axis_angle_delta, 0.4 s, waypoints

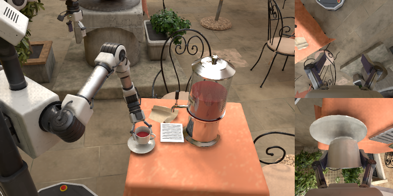R 450 -311 65, -32 -63 -71, 89 -46 1, 79. L 564 249 444, 0 0 -100, 0 100 0, 96. Camera -323 -917 1082, 63 48 -61, 61 -80 1

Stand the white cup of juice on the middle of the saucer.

right position: -0.8 0.4 0.0; rotation: 0.11 0.12 -0.99 2.8; gripper: 6.5
left position: 0.0 0.0 0.0; rotation: -0.09 -1.00 -0.01 0.1
